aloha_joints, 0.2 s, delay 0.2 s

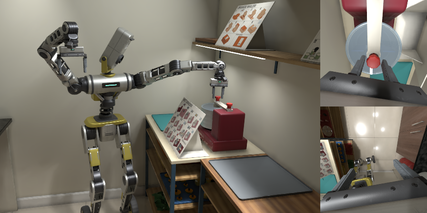R joints -22 147 46 69 -42 112 -156, 402 -279 518, 0 0 -100, 0 -100 0, 110. L joints 119 30 103 43 53 91 -97, 378 656 293, 0 0 -100, -43 -90 0, 47. Torso joints 415. Base. Camera 1892 -513 749, -86 42 -27, 43 90 2
[2.085, 0.528, 1.794, 0.755, 0.920, 1.580, -1.685, 0.43, -0.378, 2.566, 0.807, 1.205, -0.730, 1.962, -2.728, 1.00, 0.415, 0.000, 0.000, 0.000]

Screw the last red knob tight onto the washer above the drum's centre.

[2.031, 0.518, 1.699, 0.764, 1.047, 1.616, -0.738, 0.43, -0.378, 2.567, 0.807, 1.204, -0.730, 1.962, -2.728, 1.00, 0.415, 0.000, 0.000, 0.000]
